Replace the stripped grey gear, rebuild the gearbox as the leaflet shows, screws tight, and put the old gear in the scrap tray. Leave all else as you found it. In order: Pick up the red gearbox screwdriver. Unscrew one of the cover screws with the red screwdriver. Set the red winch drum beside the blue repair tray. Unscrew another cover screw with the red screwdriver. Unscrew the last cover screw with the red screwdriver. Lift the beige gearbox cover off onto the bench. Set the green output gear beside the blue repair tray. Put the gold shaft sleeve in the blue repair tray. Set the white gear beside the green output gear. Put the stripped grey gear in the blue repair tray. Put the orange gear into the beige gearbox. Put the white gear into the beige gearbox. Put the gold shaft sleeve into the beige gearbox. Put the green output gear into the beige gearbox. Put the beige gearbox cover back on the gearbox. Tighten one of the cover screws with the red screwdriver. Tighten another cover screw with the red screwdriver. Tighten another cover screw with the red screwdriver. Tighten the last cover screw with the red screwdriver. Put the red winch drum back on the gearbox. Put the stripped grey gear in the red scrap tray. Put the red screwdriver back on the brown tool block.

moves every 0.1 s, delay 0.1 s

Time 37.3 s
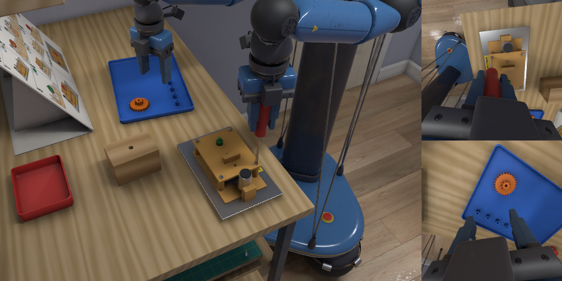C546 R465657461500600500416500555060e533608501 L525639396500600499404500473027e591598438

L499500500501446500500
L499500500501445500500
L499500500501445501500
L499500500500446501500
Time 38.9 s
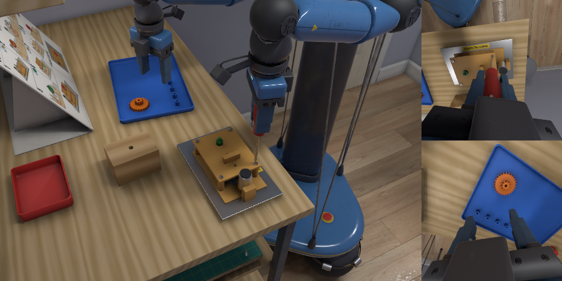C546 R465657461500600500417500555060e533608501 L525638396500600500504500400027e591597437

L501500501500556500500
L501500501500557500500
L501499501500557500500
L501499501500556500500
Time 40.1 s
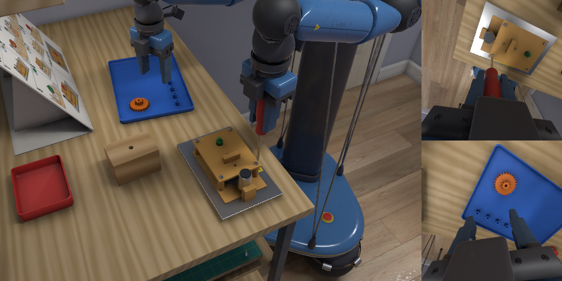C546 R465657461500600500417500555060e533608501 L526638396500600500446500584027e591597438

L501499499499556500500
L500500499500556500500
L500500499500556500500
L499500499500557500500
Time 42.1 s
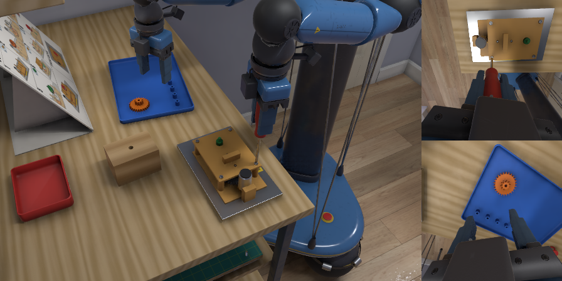C546 R465657461500600500417500555060e533608501 L525639396499600500465500594027e592598438

L501500502501445499500
L501500502502445500500
L500500502502445500500
L500500502502446500500
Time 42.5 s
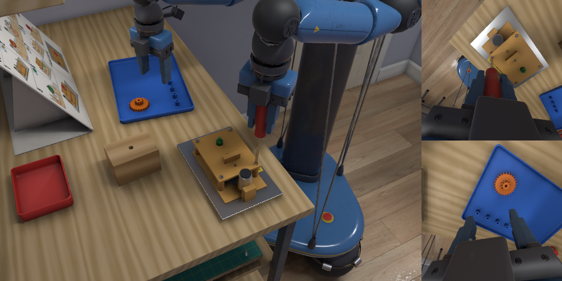C546 R465657461500600500416500555060e533608501 L525639396499600499406500535027e592598438

L499500502502446500500
L499500501502445500500
L499500501502445500500
L499500501501446501500
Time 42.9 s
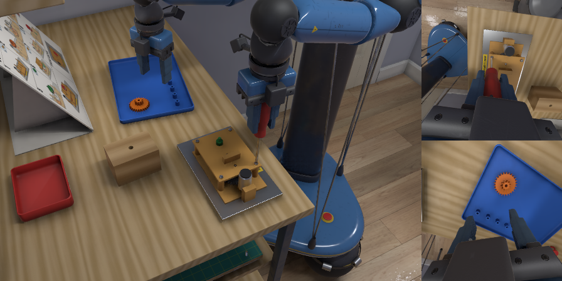C546 R465657461500600500416500555060e533608501 L525639396500600499412500453027e591598438

L499500501501446501500
L498500500501445501500
L498500499501445501500
L499500499501445501500
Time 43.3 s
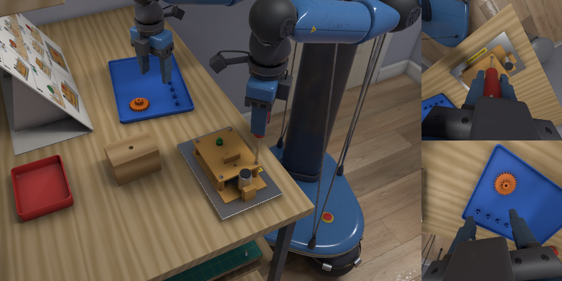C546 R465657461500600500416500555060e533608501 L525639396501600499477500403027e591597438

L499500499500449501500
L499500500500469501500
hold
hold
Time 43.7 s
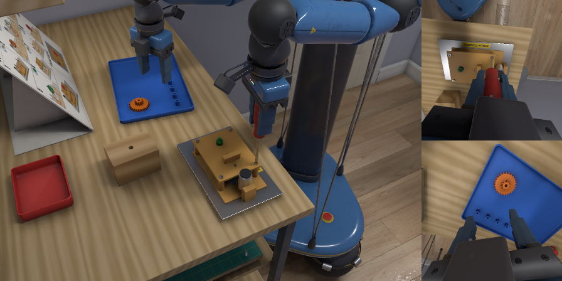C546 R465657461500600500417500555060e533608501 L525639395501600500535500406027e590597437

L499500500500500501500
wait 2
L500497500500503501500
L500495500500509501500
L500496500500528501500
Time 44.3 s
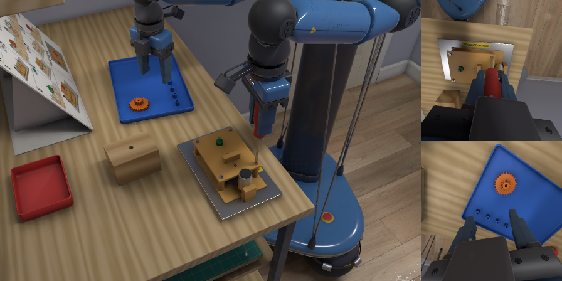C546 R465657461500600500417500555060e533608501 L525639396501600500533500406027e590597437

L501498501500547500500
L501499502500555500500
L500500501500556500500
L500500501500556500500
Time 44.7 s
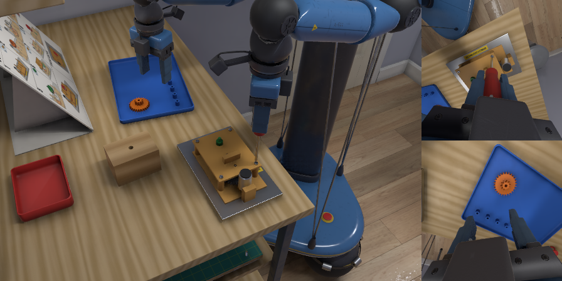C546 R465657461500600500417500555060e533608501 L525638396500600500472500404027e591597437

L501499501500556500500
L501499501500557500500
L501500500500557500500
L501500500500556500500
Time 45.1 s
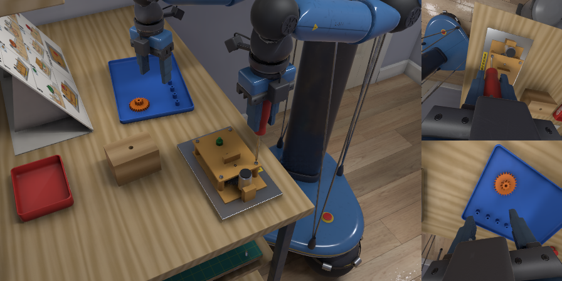C546 R465657461500600500417500555060e533608501 L525638396500600500408500460027e591597438

L501499500500556500500
L501499500500556500500
L501499500500557500500
L501499499500557500500
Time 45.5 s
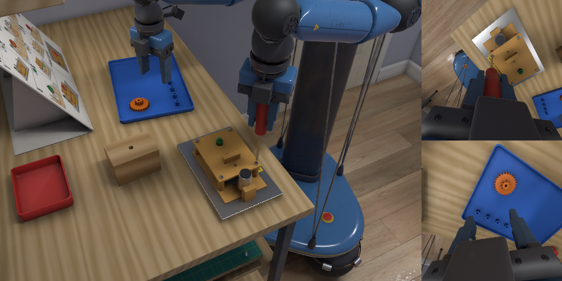C546 R465657461500600500417500555060e533608501 L526638396500600500410500544027e591597438

L500500499500557500500
L500500499499556500500
L500499500499556500500
L500499500500557500500
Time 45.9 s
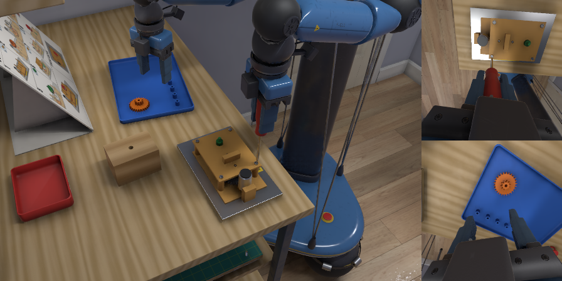C546 R465657461500600500417500555060e533608501 L526638396500600500476500597027e591597438

L500500499500557500500
L500500499500556500500
L500500500500556500500
L500502500499557500500
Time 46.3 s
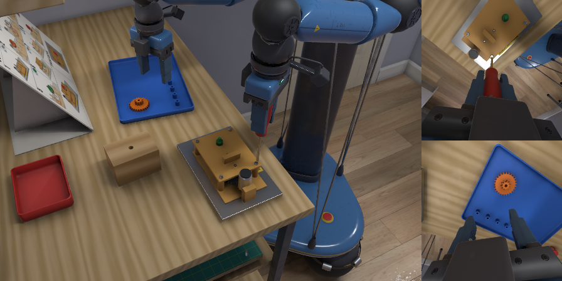C546 R465657461500600500417500555060e533608501 L526638395500600500559500580027e591597437

L499504500499552500500
L500504500500528500500
L501503500500503500500
L501503499500489500500
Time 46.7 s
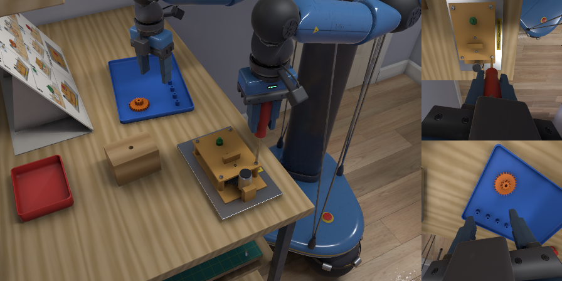C546 R465657461500600500417500555060e533608501 L525639395500600500597500524027e591597437

L501502499500481499500
L501502500500466499500
L501502500499452499500
L501502500499446499500
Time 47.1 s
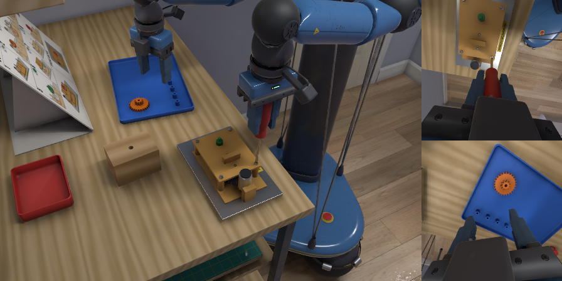C546 R465657461500600500417500555060e533608501 L525639395499600500584500553027e591597437

L502502500500444500500
L502502500500444500500
L501502501500445499500
L501502501500444499500
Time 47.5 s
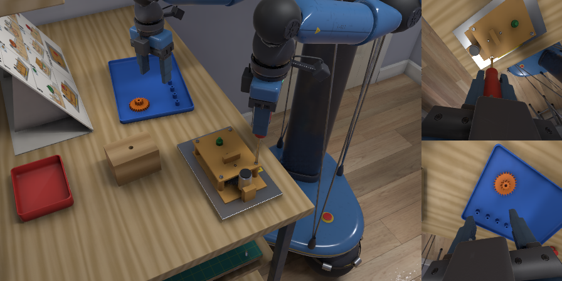C546 R465657461500600500417500555060e533608501 L526639396499600500517500598027e592598438

L501502501501444499500
L501502501501445499500
L501502501501445499500
L501502501501444500500
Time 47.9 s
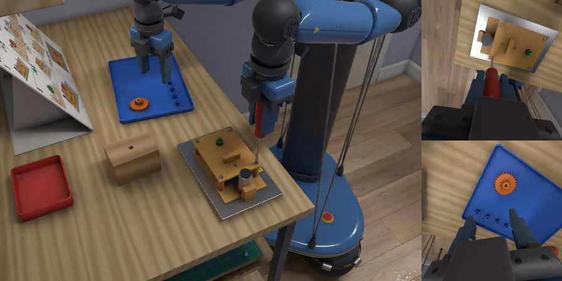C546 R465657461500600500416500555060e533608501 L525639396499600499438500578027e592598438

L500502501501444500500
L500502501501444500500
L500502501501444500500
L500502501501445500500
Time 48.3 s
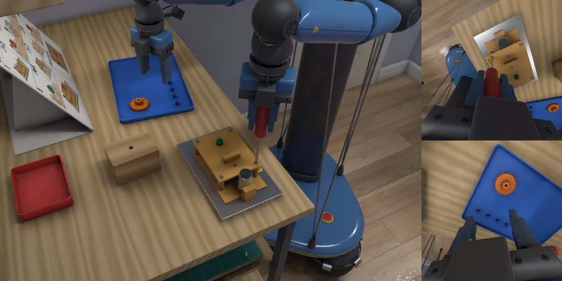C546 R465657461500600500416500555060e533608501 L525639396499600499400499505027e592598438

L499502501501444500500
L499502500501444500500
L499502500501445500500
L500502500501444501500
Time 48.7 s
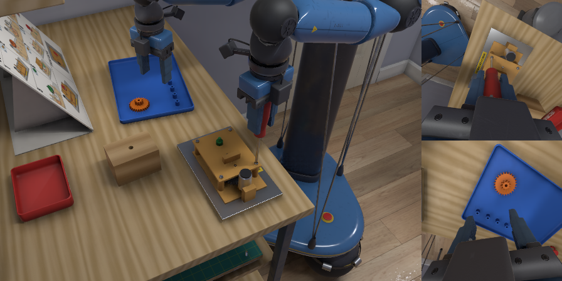C546 R465657461500600500416500555060e533608501 L525639396500600499430500428027e591597438

L500502500500444501500
L500502500500445501500
L500502499500448501500
L500502499500468501500
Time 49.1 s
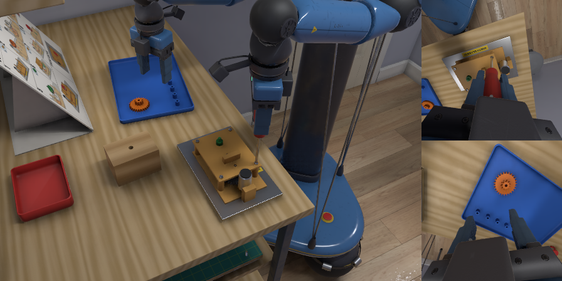C546 R465657461500600500417500555060e533608501 L525639396500600499507499400027e591597438

L499502500500488500500
hold
hold
L500498500500503501500
